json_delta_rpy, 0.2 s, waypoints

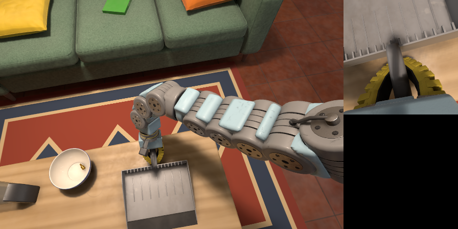R 594 -114 18, -12 44 -89, 96 28 1, 0. Base. Camera 475 84 813, 9 -46 -89, -99 -14 -3

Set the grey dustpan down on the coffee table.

{"arm": {"position": {"x": 0.9, "y": 0.2, "z": 0.2}, "rotation": {"roll": -0.4, "pitch": 0.4, "yaw": 0.0}, "grip": 0.65}, "base": {"forward": 0.1, "left": 0.0, "turn_left": 0.0}}
